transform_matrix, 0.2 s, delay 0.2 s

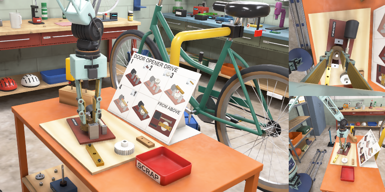R 752 291 941, 0 0 -100, 98 -22 0, 33. Camera 167 -768 1474, 59 73 -35, 79 -62 4
matrix: 0.222 0.975 -0.001 0.752 0.975 -0.222 -0.003 0.291 -0.004 -0.001 -1.000 0.941; gripper: 0.033

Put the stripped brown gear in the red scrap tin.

matrix: 0.222 0.975 -0.003 0.752 0.975 -0.222 -0.004 0.291 -0.004 -0.002 -1.000 0.948; gripper: 0.000
